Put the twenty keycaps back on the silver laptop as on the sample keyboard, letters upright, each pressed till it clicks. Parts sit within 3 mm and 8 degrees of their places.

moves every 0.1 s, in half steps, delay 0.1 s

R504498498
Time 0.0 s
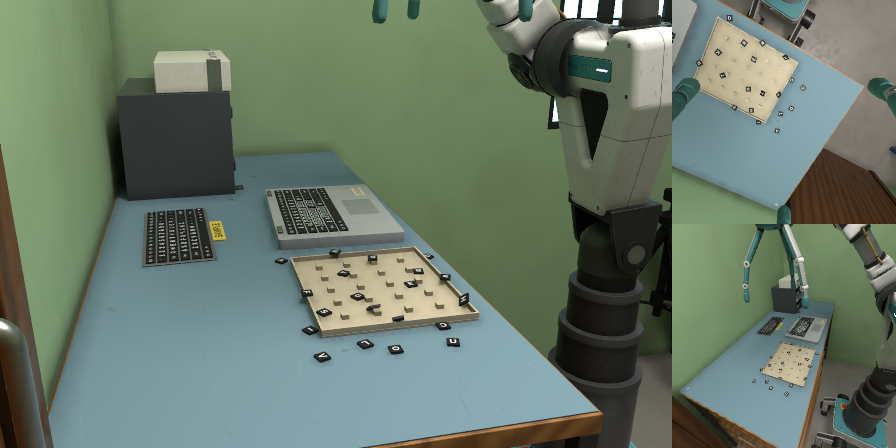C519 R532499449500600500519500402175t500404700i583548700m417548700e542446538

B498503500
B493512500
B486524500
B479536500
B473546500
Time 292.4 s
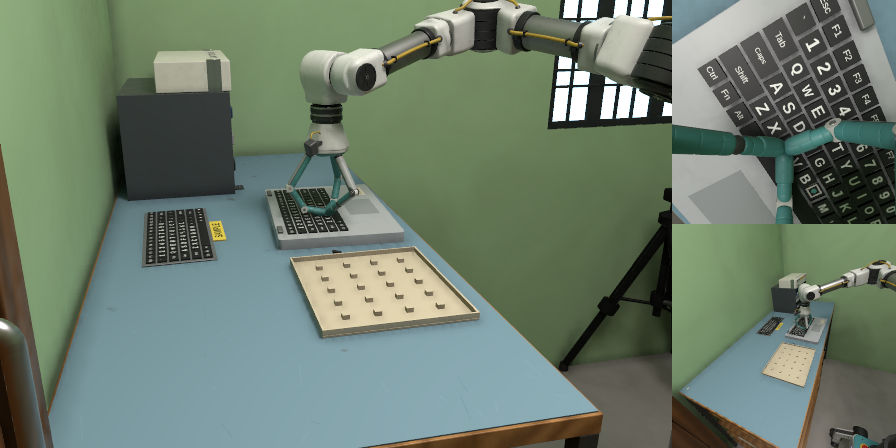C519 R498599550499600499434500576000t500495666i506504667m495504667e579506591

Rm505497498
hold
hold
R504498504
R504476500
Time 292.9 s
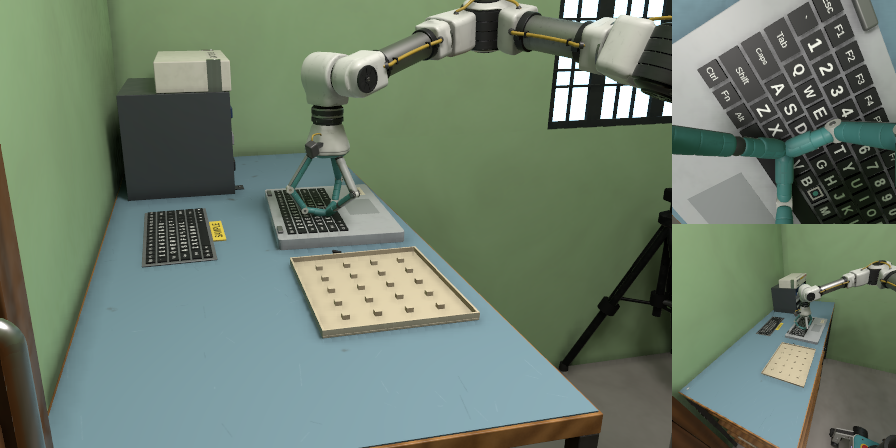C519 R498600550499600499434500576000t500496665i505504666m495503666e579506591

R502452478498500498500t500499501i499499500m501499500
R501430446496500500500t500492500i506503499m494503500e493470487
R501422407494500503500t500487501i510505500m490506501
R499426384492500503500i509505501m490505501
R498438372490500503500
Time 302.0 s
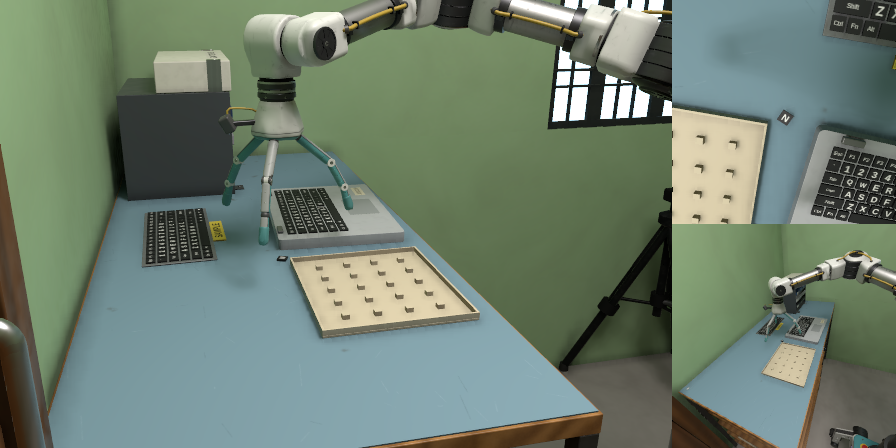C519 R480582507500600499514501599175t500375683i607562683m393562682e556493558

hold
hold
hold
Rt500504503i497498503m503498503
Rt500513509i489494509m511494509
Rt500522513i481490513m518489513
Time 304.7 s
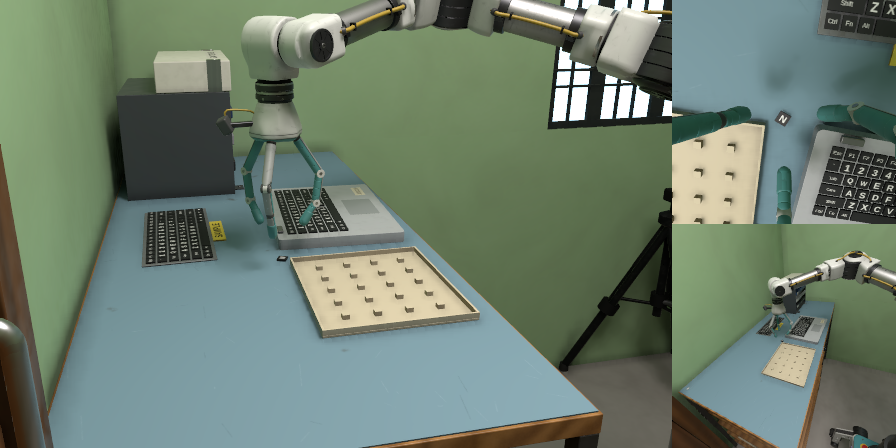C519 R479583507500600500515500599067t500459695i535520695m467519692e556493557

R500496498t500511477i491495476m509495480
Rt500511489i492495487m509495491
R502498496t500510497i492495496m508495498
R502500496t500506499i495497499m505497499
R502510496t500504500i495498500m503498500e495502490
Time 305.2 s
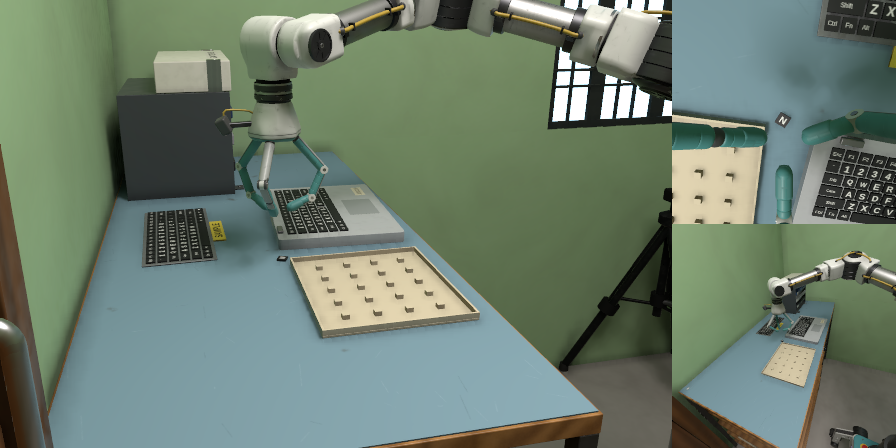C519 R478583507500600500515500599030t500479667i520511668m482510668e555493556

R500524498t500502499i497499499m503498499
R500534498t500501500i498499500m501499500
R500540498
R502558498
R502572498
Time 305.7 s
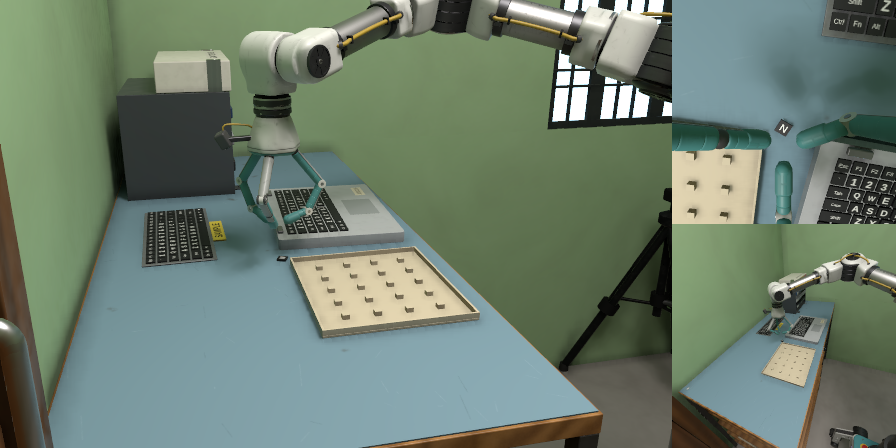C519 R478590507500600500515500599024t500481667i516509667m484509667e554495555

R504560498
R502532500
hold
hold
hold
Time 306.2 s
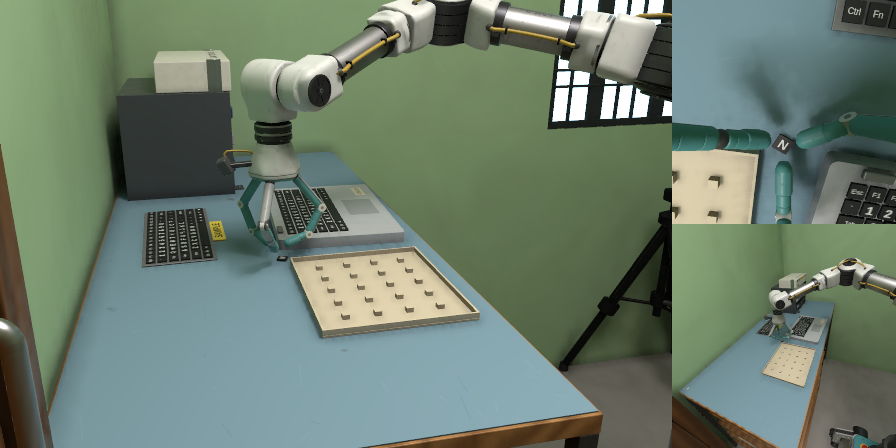C519 R478599507500600500515500599024t500481667i516509668m484509667e553500555

R510512501
R516524502
R518530502498500498500
R510524501
R504512500
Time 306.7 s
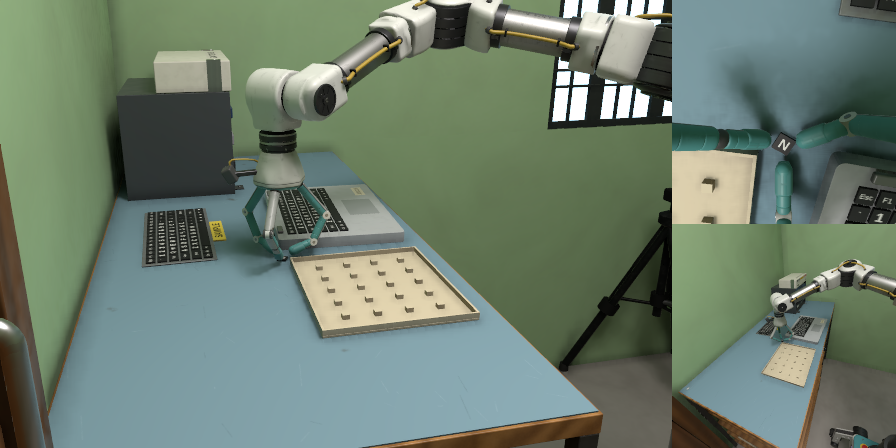C519 R480603507500600500515500599024t500481667i516509668m484509667e553501556

hold
hold
Rt500502500i498499500m502499500
Rt500505500i496498500m504498500
Ri496497500m504498500
Rt500505500i496497500m504498500
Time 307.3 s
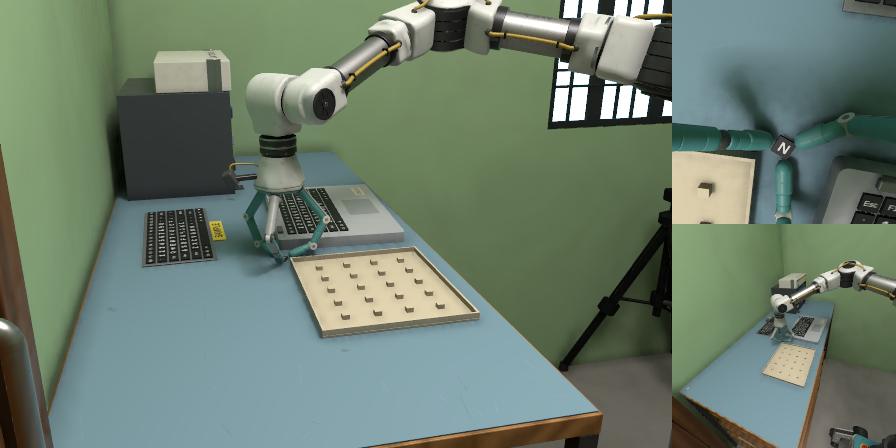C519 R480604507501600499515501599019t500484667i514508668m486508667e553502556

Rt500505500i499500500m500500501
Rt500505500i500501499
Rt500501499i496498498m504498498
Rt500501498i493496497m507496496
Ri494496497m506497496
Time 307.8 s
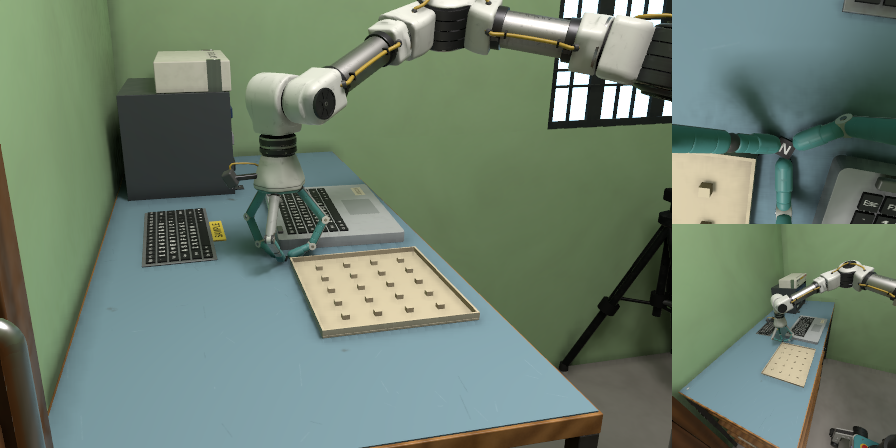C519 R480604507501600499515501599014t500490667i513508668m487507668e553502556

Rm505498497
hold
hold
R504488498e499490494
R504474500502496502500i495498498e502486498
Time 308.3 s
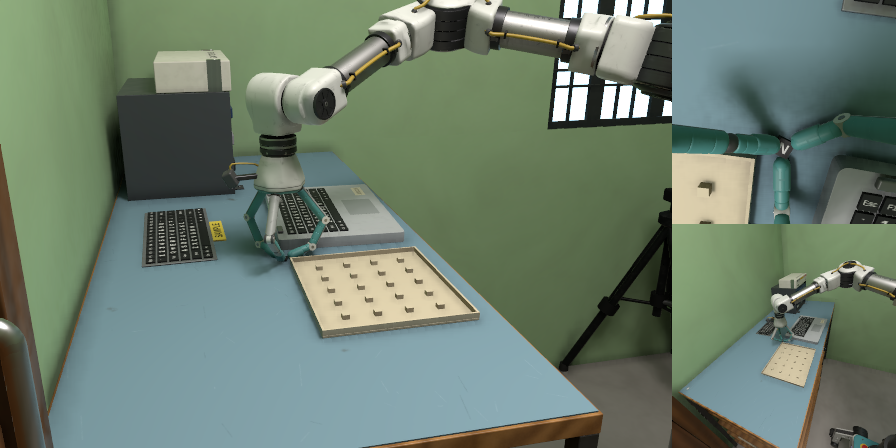C519 R480604507501600499515501599013t500489666i513506667m487505668e553502556

R505458512502478502500e509484511
R511450527500454500500e515490527
R514450545500424500500m505500498e522492540
R519456554500404500500e527496550
R520470560500392500500e527508550
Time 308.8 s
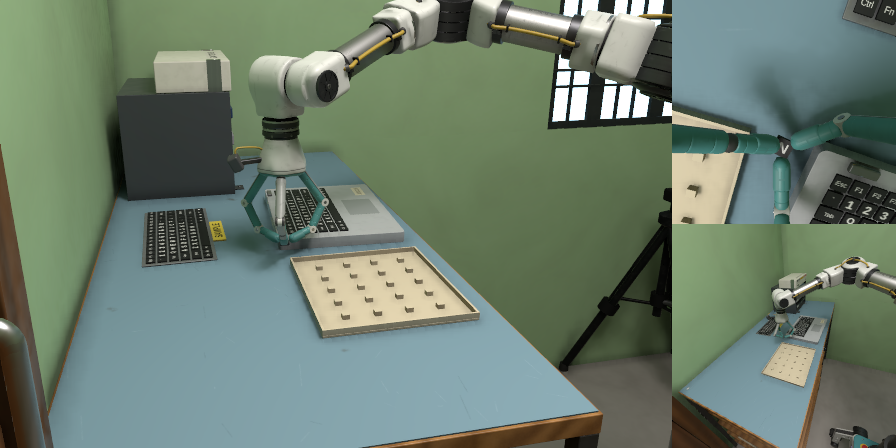C519 R481597511500600500493500600013t500489666i513506668m487505668e556499560

R522482564500388500500m505499498e527512550
R522496564500386500500t500502499i494498497e527516548
R520498564500386500500
R520496564502384500500m506498497
R522496564502386500500
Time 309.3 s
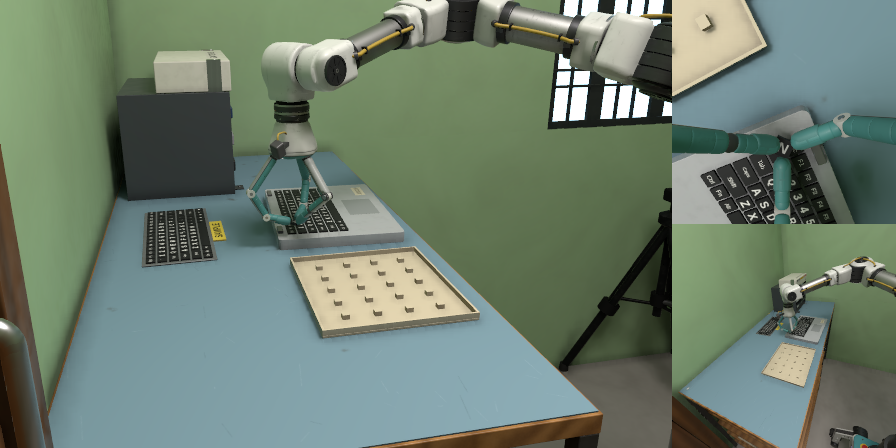C519 R485594525500600499422500562013t500489666i513506668m487506668e563500572

R522498564502386500500e530518543
R522498564500386500500e530514539
R520498564500386500500e529510535
R520496562500386500500
R520496562500386500500
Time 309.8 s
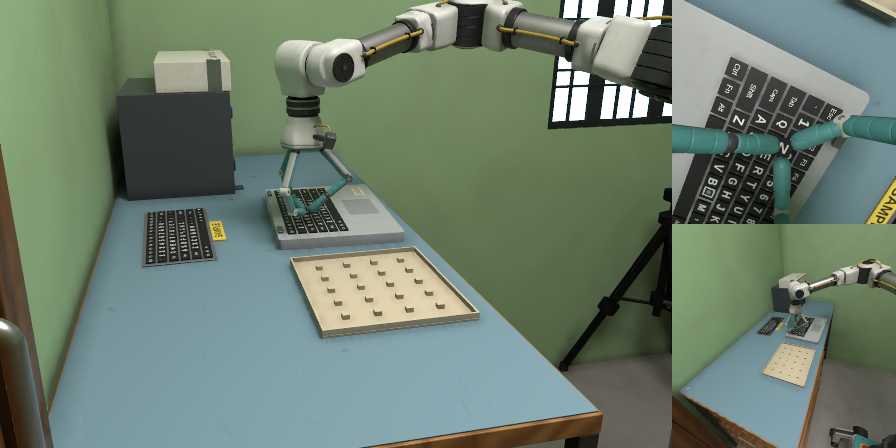C519 R489594540500600500402500482013t500489666i513506668m487506668e570503582

R522498562500384500500
R520498564500384500500e529514531
R520498564500386500500e531512529
R522496564502386500500m505498498e533510529
R520498562502390500500e528514525
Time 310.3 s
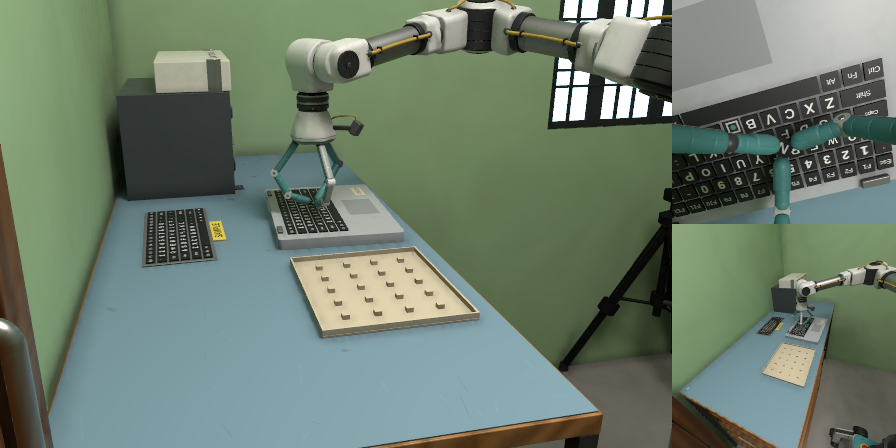C519 R493594554500600499449499414013t500489666i513506668m487506668e577506590

R519506552502406500500e522514520
R513516537500430500500
R508514519500460500500
Ri495498498m505499498
Rt500501499i496498498m504500498
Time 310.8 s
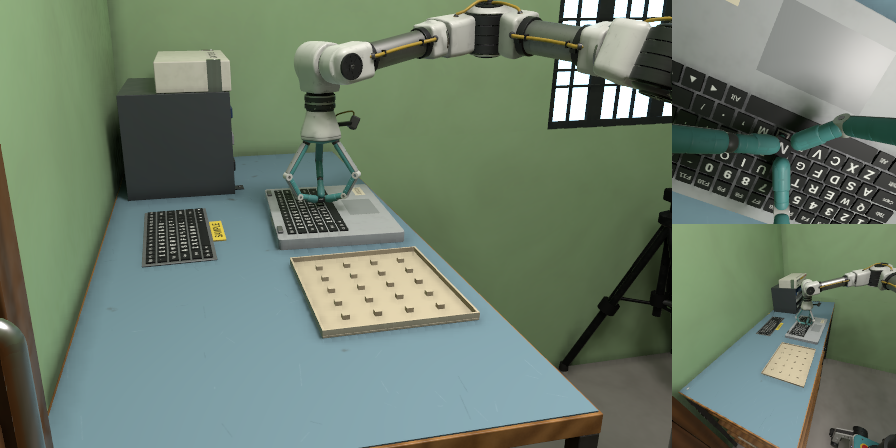C519 R496596564500600500510500400013t500489666i512506667m487505668e582509594

hold
hold
R502504496500494500500
R502512496500492500500
R502514496500492502500
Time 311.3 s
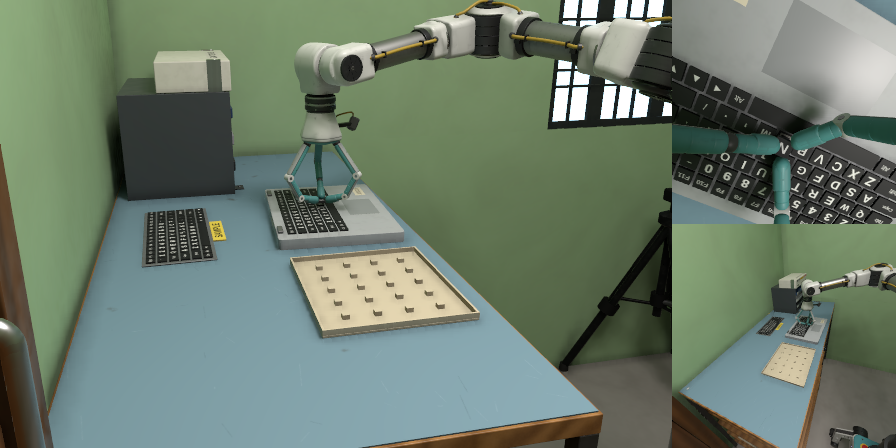C519 R496596564500600500512500401013t500489666i513506667m487505668e582509594

R502512498i497499499m503500499
Rt500501500i499500500m501500500
R504500498500500500500t500499500i501500500m499500500
Rt500498500i501501500m499501500
R502498498t500497500i502501500m498501500
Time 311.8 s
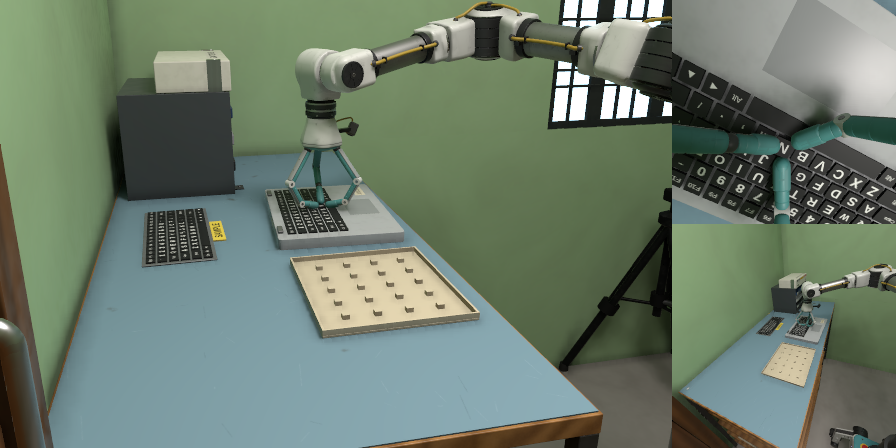C519 R496599564500600500516500401014t500489666i513506668m487505668e582510594

Rt500497500i502501500m497502500
Ri502501500
Ri502501500m498501500
hold
R502490500
R502484502m499500501
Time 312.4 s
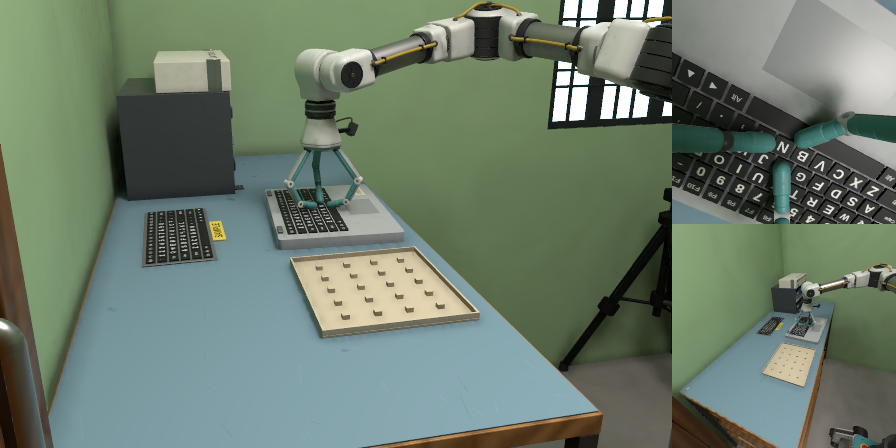C519 R496599564500600500515500401021t500485666i516508667m484507667e582510594

R502484502i499500500m500500501
Rt500499501m501501500
R502494500t500498501m502501499
hold
hold
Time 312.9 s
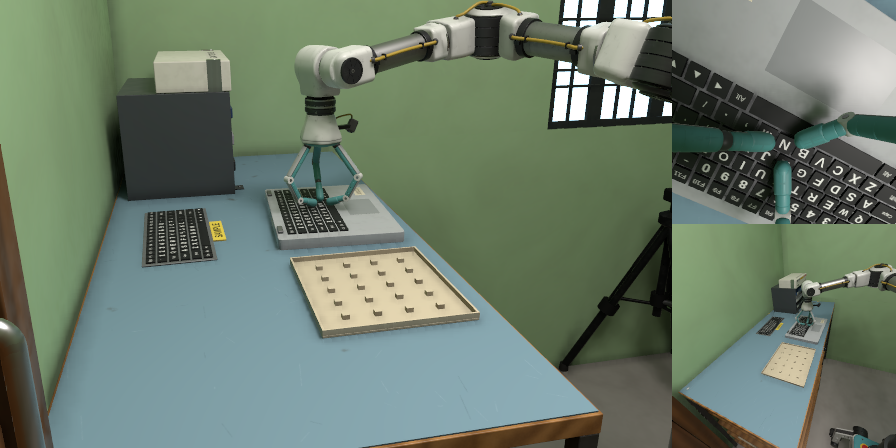C519 R495597565500600500515500401021t500484667i515508667m484508668e582510594

Rt500502501i497499500m503499500
R502500498t500504501i496498500m504498500
Rt500505500i496498500m504498500
R504502500t500505500i496498500m504498500
R504504500t500505500i496498500m504498500
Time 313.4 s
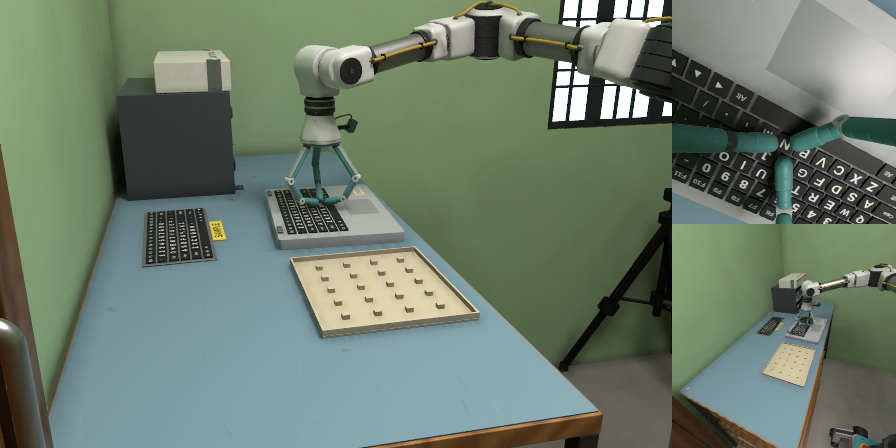C519 R495598565500600500515500401012t500488667i511506667m489506667e582510594

R504510500t500505500i496498500m504498500
R504514500500502500500t500505500i496498500m504498500
R504514500500506500500t500505500i496498500m504498500
R504518500500508500500i496498500m504497500
R506524499500508498500t500501500i499499500m501499500
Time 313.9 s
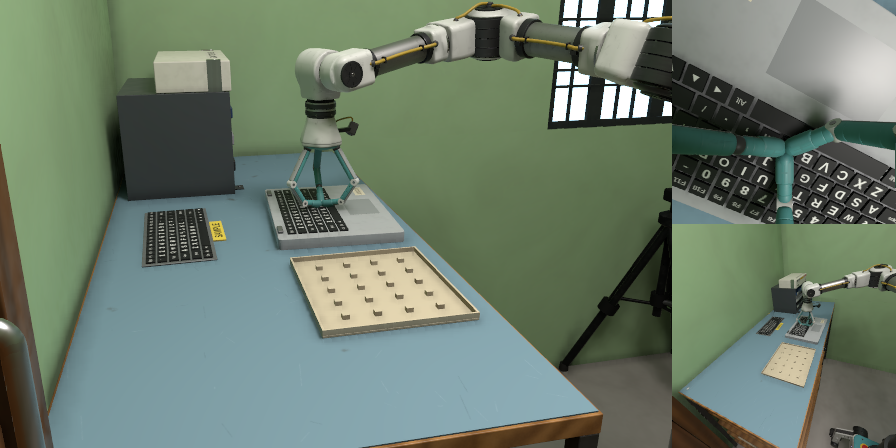C519 R495599565499600500513500401000t500495667i506504667m494504667e582510594

R506524497500506498500t500503499i496497498m504497498
R506522497t500504498i495497497m505497497
hold
hold
Rm504497499
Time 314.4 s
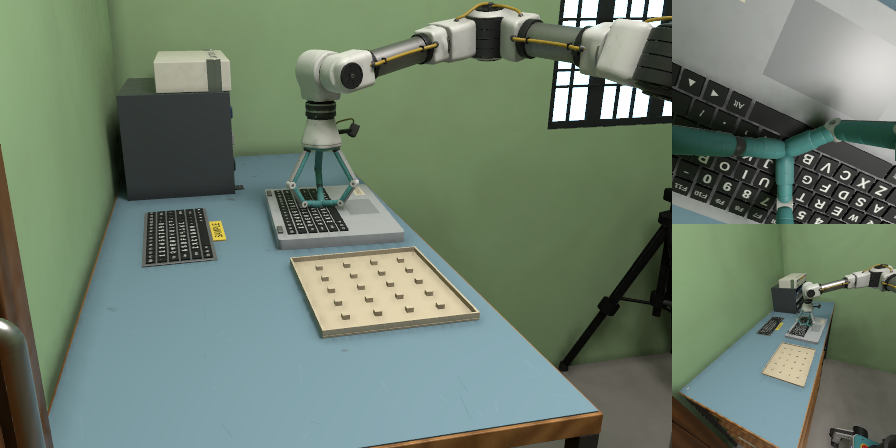C519 R495600565499600499510500401000t500496665i506503666m495504666e582511594

R506516497
R506498497
R508474499t500503500i495498499
R512448499t500496501i501501500m499500500e511482507
R518422500t500485501i511507501m489506501
R528410501t500480501i518510501m482510501
R532412503t500483501i516509501m484509501
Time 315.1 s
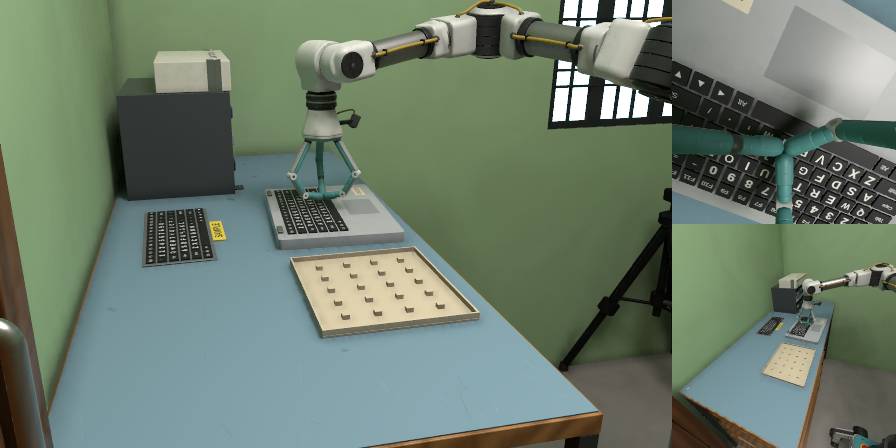C519 R497593565500600500510500401008t500489667i509505667m491505667e584508595

R537418505t500491500
R537422505
R537428505
R535434505
R530440503
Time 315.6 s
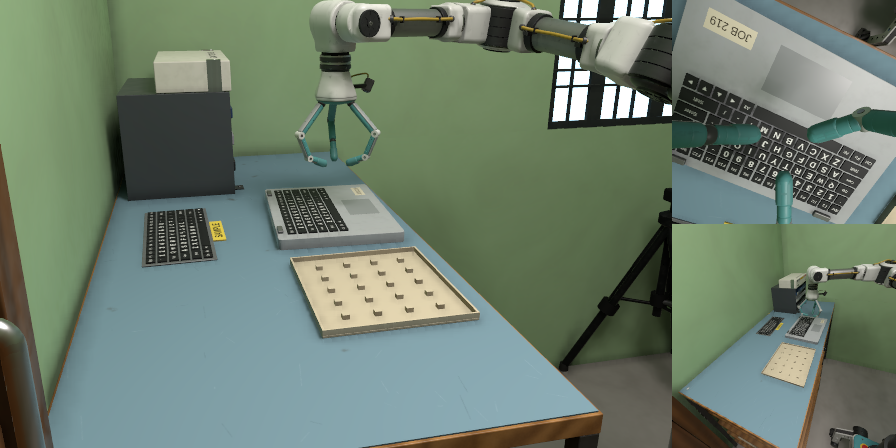C519 R504576567500600500510500401044t500472667i525514668m476514668e590507599

R522450502e513490505
R514466501
hold
hold
hold
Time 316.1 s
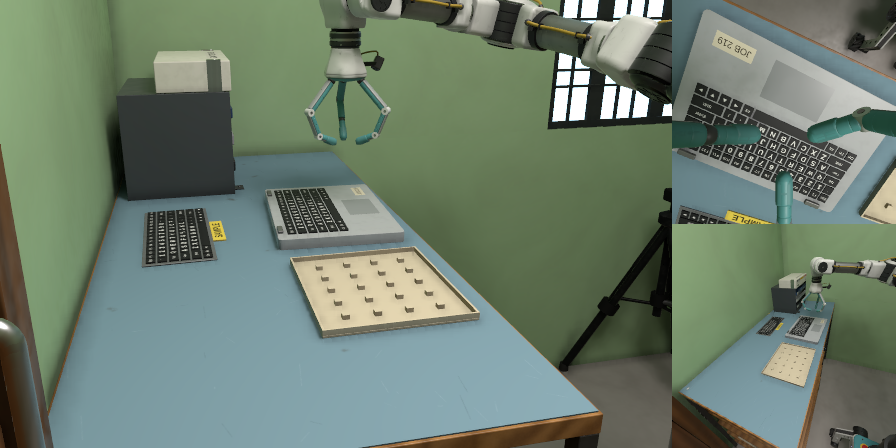C519 R508567567500600500510500401044t500472667i525514668m476514668e593505601

hold
hold
hold
hold
hold
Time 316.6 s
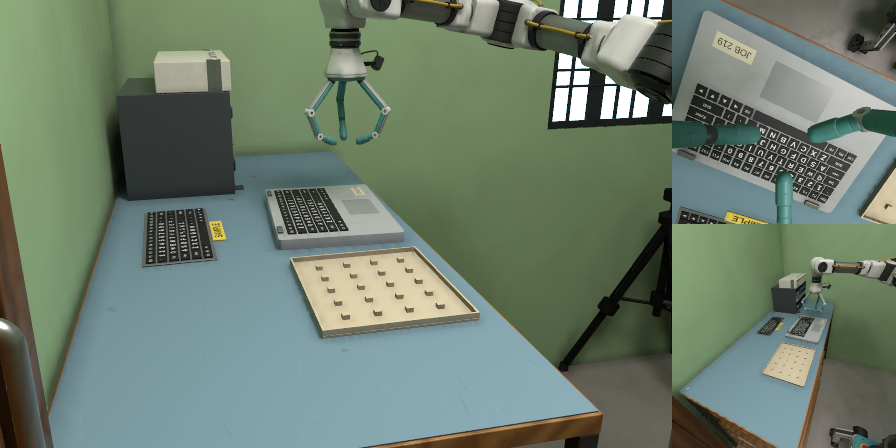C519 R508567568500600500510500401044t500472667i525514668m476514668e593505601

hold
hold
hold
hold
hold
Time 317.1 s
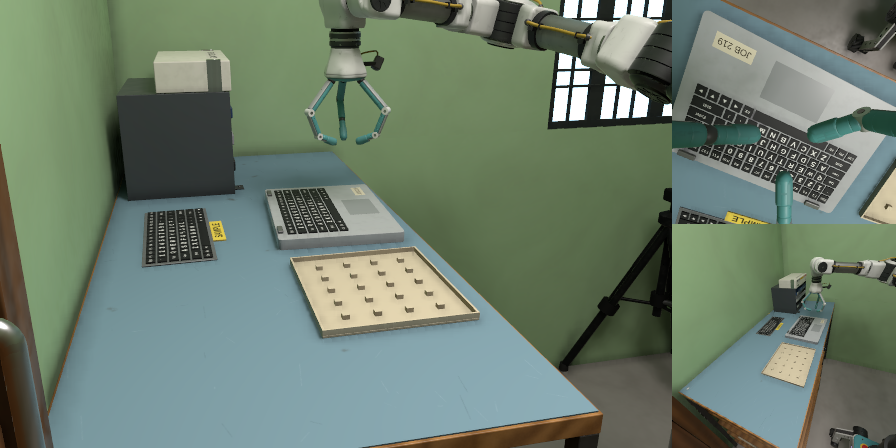C519 R508567568500600500510500401044t500472667i525514668m476514668e593505601

done
